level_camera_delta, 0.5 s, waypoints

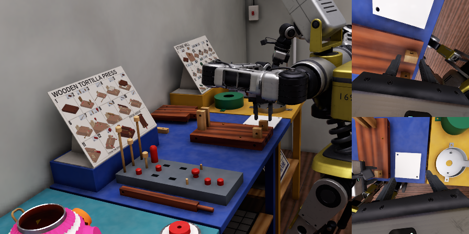R 404 410 1657, -33 94 8, 23 0 97, 79. L 324 546 1483, 0 100 0, 88 0 -47, 48. Base. Camera 643, -3 33 95, 100 9 0

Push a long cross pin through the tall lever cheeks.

R500499500 L409444461499501501500 B500500500
